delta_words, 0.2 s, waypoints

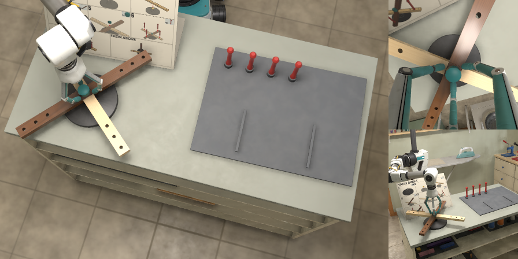R -343 1331 534, 0 100 0, 45 0 -89, 44, tips 0 -28 200, 25 14 200, -24 14 200. Base. Camera 1422, -1 96 29, 100 1 0

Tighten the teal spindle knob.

R up 1 away 1 ccw 32 close 1t500500500i501500500m500500500 B500500500
